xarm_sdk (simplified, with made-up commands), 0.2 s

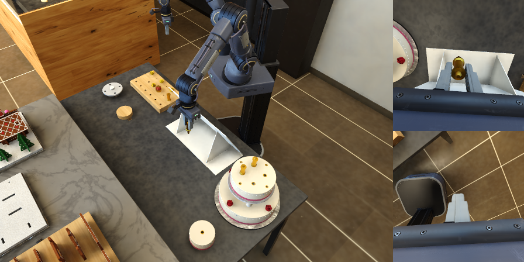R 353 -418 204, 0 0 -100, 0 -100 0, 0. L 400 490 279, 0 0 -100, 43 -90 0, 22. Base. Camera 567 1359 1235, -15 -65 -75, -97 22 0
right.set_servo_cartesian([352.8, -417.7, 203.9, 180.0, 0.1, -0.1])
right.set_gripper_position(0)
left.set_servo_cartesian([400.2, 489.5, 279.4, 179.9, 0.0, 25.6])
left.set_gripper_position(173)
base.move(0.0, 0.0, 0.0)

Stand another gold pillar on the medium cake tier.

right.set_gripper_position(4)
left.set_servo_cartesian([370.9, 535.8, 286.4, 180.0, 0.1, 25.4])
left.set_gripper_position(3)
base.move(0.0, 0.1, 0.0)
